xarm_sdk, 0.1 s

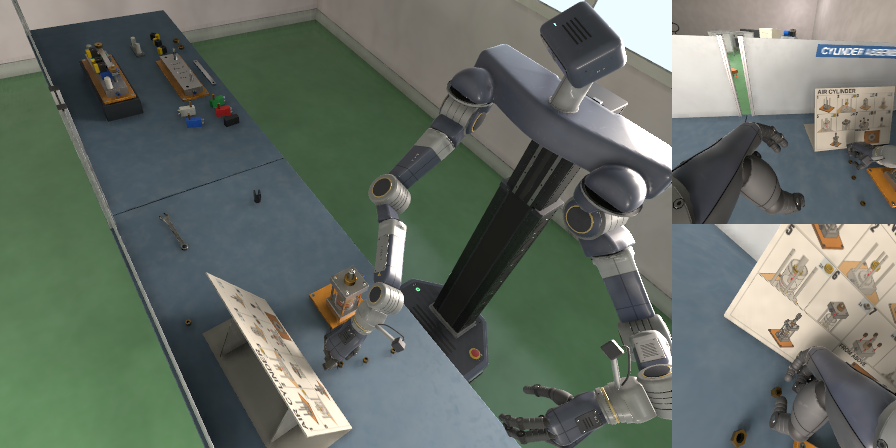R 622 65 16, 0 0 -100, 100 -2 0, 13, tips 18 27 106, 17 67 108, 6 43 75, -10 40 66, -21 39 60. L 482 400 312, 11 -61 -79, -98 -18 0, 69, tips 15 -4 125, 24 -89 125, 6 -88 125, -10 -40 66, -21 -39 60. Base. Camera 999 371 1122, -44 -48 -76, -82 57 11
right.set_servo_cartesian([621.9, 64.7, 16.5, 180.0, -0.2, 88.6])
right.set_gripper_position(111)
right.move_thumb(17.5, 27.4, 106.0)
right.move_index(17.3, 66.5, 107.7)
right.move_middle(6.4, 43.2, 74.5)
right.move_ring(-9.9, 40.4, 66.4)
right.move_little(-21.3, 39.1, 59.8)
left.set_servo_cartesian([481.8, 400.1, 312.1, 180.0, -38.0, -79.8])
left.set_gripper_position(612)
left.move_thumb(15.4, -4.4, 124.6)
left.move_index(23.9, -88.7, 125.4)
left.move_middle(6.5, -88.4, 125.4)
left.move_ring(-9.8, -39.9, 65.8)
left.move_little(-21.0, -39.4, 59.8)
base.move(0.0, 0.0, 0.0)

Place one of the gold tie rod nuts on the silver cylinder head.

right.set_servo_cartesian([622.6, 65.3, 2.4, 179.9, -0.2, 88.2])
right.set_gripper_position(113)
right.move_thumb(17.4, 27.4, 106.5)
right.move_index(16.8, 66.6, 107.7)
right.move_middle(6.4, 43.3, 74.6)
right.move_ring(-9.9, 40.5, 66.0)
right.move_little(-20.8, 39.1, 59.6)
left.set_servo_cartesian([481.9, 400.3, 312.0, 179.9, -38.0, -79.8])
left.set_gripper_position(616)
left.move_thumb(15.3, -4.1, 124.6)
left.move_index(23.9, -88.5, 125.4)
left.move_middle(6.4, -88.4, 125.5)
left.move_ring(-9.8, -39.8, 65.8)
left.move_little(-21.6, -39.4, 59.0)
base.move(0.1, -0.1, 0.0)
